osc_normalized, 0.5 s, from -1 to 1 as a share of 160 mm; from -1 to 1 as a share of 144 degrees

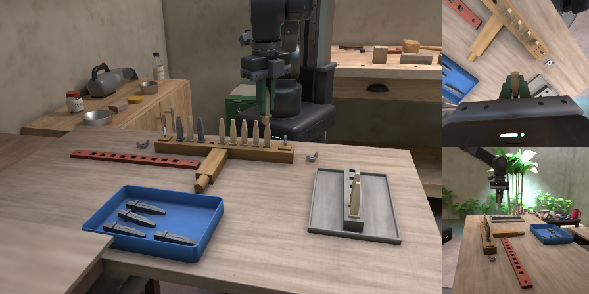R 453 207 183, 0 0 -100, -96 27 0, 13. Base. Camera 1161 692 469, -68 -61 -41, -65 76 -4

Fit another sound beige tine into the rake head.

[-0.055, -0.837, -0.009, 0.000, 0.001, 0.197, 1.00, 0.000, 0.000, 0.000]
